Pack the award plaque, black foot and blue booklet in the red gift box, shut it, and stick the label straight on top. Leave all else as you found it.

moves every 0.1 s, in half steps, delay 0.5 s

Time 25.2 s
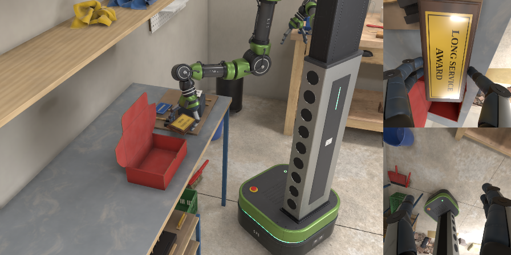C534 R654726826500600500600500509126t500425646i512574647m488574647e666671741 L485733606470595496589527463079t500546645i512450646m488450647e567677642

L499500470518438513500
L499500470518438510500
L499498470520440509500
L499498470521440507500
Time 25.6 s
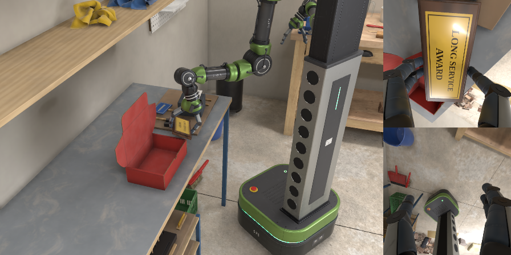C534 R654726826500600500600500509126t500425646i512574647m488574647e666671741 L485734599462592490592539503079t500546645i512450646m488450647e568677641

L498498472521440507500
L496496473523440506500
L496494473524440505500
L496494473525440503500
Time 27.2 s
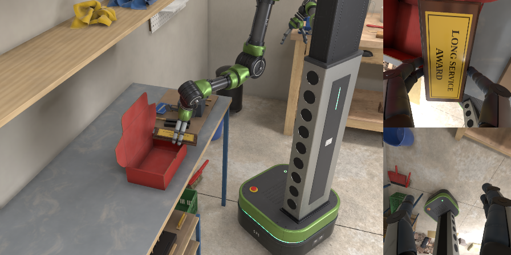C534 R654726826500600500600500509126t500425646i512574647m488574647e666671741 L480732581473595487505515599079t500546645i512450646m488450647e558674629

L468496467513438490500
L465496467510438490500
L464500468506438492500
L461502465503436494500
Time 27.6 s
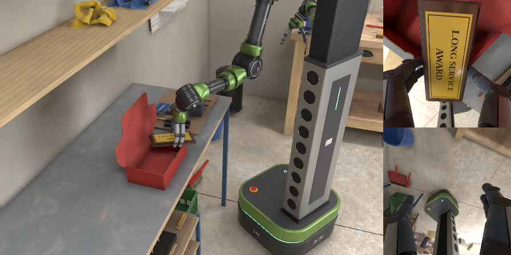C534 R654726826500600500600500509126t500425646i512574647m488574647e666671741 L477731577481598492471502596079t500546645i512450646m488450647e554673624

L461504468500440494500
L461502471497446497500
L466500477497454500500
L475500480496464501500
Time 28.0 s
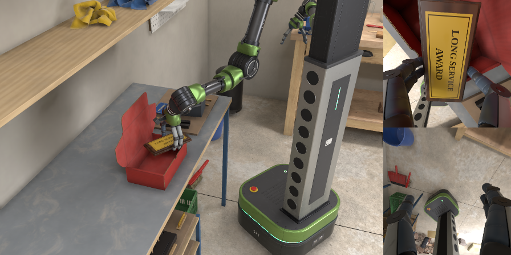C534 R654726826500600500600500509126t500425646i512574647m488574647e666671741 L471731571490599495439497579079t500546645i512450646m488450647e550670620

L483498486497476503500
hold
hold
hold
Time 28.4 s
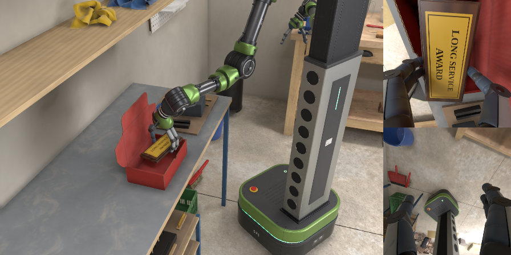C534 R654726826500600500600500509126t500425646i512574647m488574647e666671741 L465731566496600494416499554079t500546645i512450646m488450647e546668618

hold
hold
hold
hold
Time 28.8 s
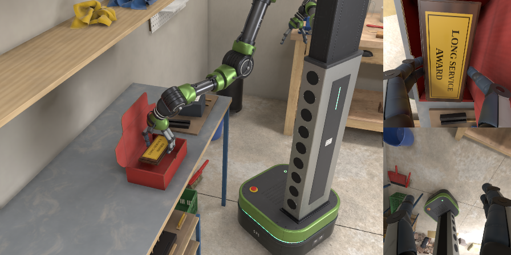C534 R654726826500600500600500509126t500425646i512574647m488574647e666671741 L461732563496600492408500539079t500546645i512450646m488450647e544668617

L504498499
L504498499501500499500
hold
L503496500
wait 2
L503522500
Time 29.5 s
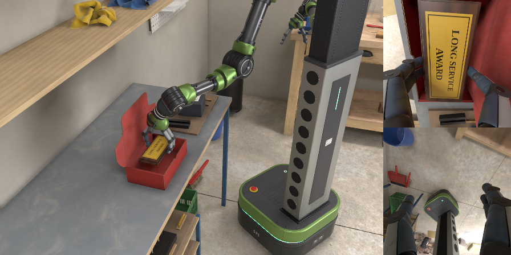C534 R654726826500600500600500509126t500425646i512574647m488574647e666671741 L461732563496600492408499539079t500546645i512450646m488450647e544668618

L503548500
L501572499
L501578499
L501572499
L503562500
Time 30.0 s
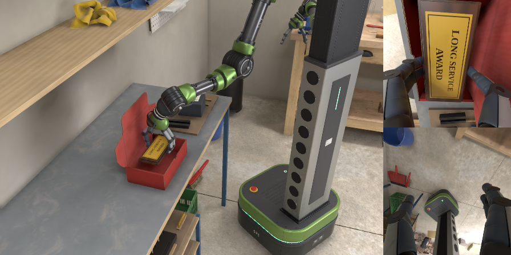C534 R654726826500600500600500509126t500425646i512574647m488574647e666671741 L461732563497600492408500539079t500546645i512450646m488450647e544668617

L503548500499500501500
L503536500
L503520500
hold
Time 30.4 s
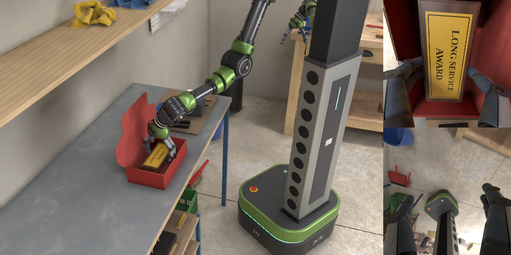C534 R654726826500600500600500509126t500425646i512574647m488574647e666671741 L461743563497600493408500539079t500546645i512450646m488450647e542667616

hold
hold
R501500499506500500500 Lt500483499i500518500m500512500
R501500499508500500500 L501496499t500494500i500506500m500504500
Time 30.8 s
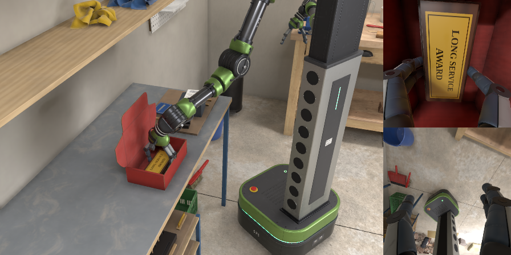C534 R654726826500600500600500509126t500425646i512574647m488574647e666671741 L461752563497600492408500539079t500546645i512450646m488450647e540665614

R503498497508500500500 L501472499t500501500i500499500m500499500
R503498497 L501442499t500502500i500498500m500498500
L506406500t500503500i500497500m500497500
L513388507t500504500i500496500m500496500
L535390522t500508500i500496500m500495500
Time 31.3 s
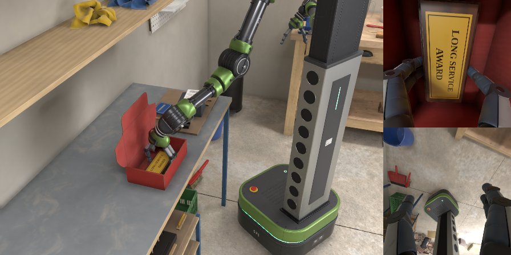C534 R654726826500600501600500509126t500425646i512574647m488574647e666671741 L461752563497600492408500539079t500546645i512450646m488450646e540665614

L555402536i500498500m500498500
L567426544
L564448544
L545472529
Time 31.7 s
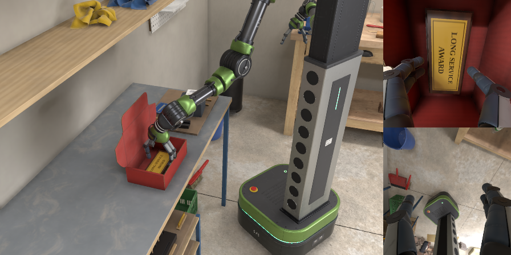C534 R654726826500600504600499508126t500425646i512574647m488574647e666672739 L461745563496600492408500539084t500549645i512448646m488448646e542667616

L525488515
hold
hold
hold
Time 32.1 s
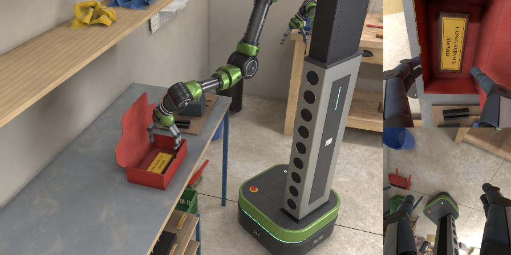C534 R654726826500600505600499509126t500425646i512574647m488574647e666672739 L469727569496600491408499539095t500556645i512445646m488445646e554673625

L501498499
hold
hold
hold
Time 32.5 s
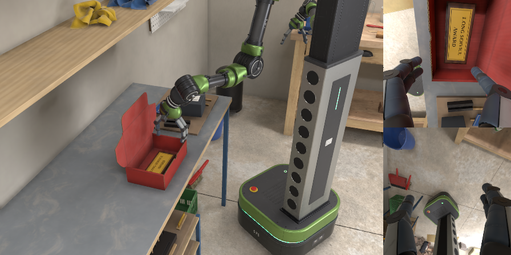C534 R654726826500600504600499509126t500425646i512574647m488574647e666672739 L474725572496600492408500539095t500556645i512445646m488445646e556674627

R504498499
hold
hold
R501500499 L501498499
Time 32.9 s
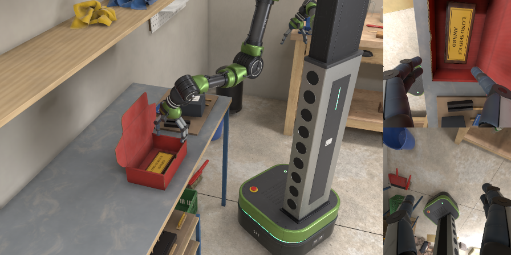C534 R654726826500600504600499509126t500425646i512574647m488574647e666672739 L473725572496600492408500539095t500556645i512445646m488445646e556674627

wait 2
R501498499
Re500506500 L501498499e499506499
Re500514500 Le497512497
Re500522500 Le497520497
Re500528503 Le497528497
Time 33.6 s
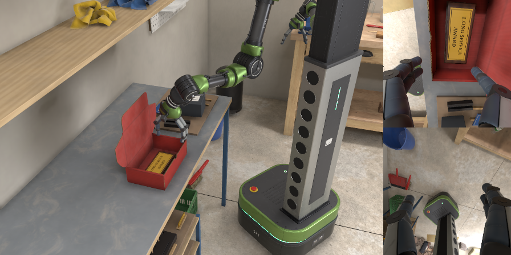C534 R654726826500600504600499509126t500425646i512574647m488574647e666672739 L473725572496600492408500539095t500556645i512445646m488445646e556674627

Re500534503 Le496534496
R501496499e501540504 Le496540496
Re500544506 L501496499e494544494
Re501548507 Le493548493
Re500550508 Le490550493
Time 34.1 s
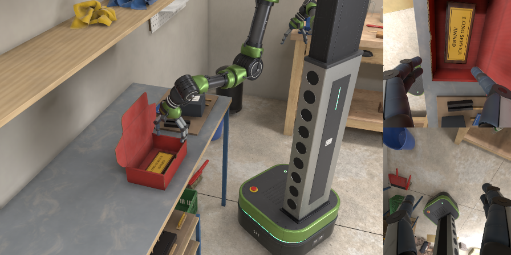C534 R654726826500600505600499509126t500425646i512574647m488574647e666674739 L473725572496600492408500539095t500556645i512445646m488445646e556675627

Re500550511 Le489550491
Re501550513 L501500499e489550491
Re501550513 Le487550490
Re501548513 Le487548490
